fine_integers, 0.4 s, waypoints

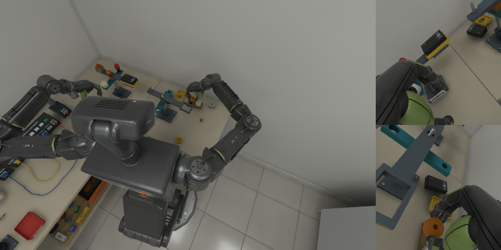R 536 -73 172, -1 0 -100, 25 97 0, 27, tips 15 25 124, 24 67 126, 6 67 125, -10 43 56, -22 42 51. L 308 409 296, 1 -1 -100, -97 26 -1, 45, tips 15 -16 124, 24 -77 125, 6 -77 125, -10 -40 66, -22 -39 59. Base. Camera -96 -225 1017, 46 14 -88, 27 -96 -1
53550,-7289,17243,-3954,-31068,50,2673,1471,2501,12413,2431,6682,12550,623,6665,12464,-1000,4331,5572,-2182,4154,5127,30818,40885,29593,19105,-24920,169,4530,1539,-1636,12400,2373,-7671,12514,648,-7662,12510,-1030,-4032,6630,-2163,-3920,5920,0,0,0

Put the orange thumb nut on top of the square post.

51094,-236,21765,801,-31270,-34,1182,1902,4897,11711,2206,5280,12144,597,5713,12114,-1030,4276,5584,-2114,4066,5211,30807,40868,29595,19107,-24926,174,4553,1530,-1651,12400,2340,-7728,12531,639,-7717,12509,-1031,-4033,6642,-2136,-3923,5925,-19,-4,1
